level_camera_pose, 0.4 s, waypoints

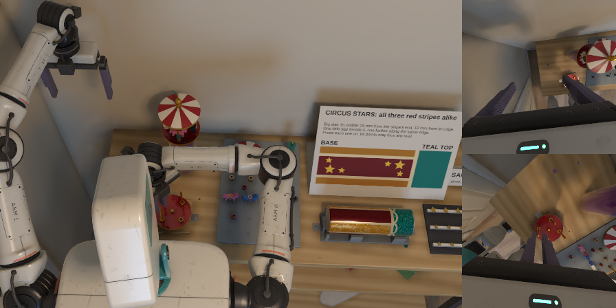R -164 1341 628, 0 100 0, 74 0 68, 16. L -349 1085 818, 0 100 0, 100 0 -2, 128. Base. Camera 1483, 2 86 51, 100 -3 0
R459835407500600500574500568016 L413771455500600500600500498128 B500500500

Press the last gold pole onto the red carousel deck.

R487836418500600500595500531022
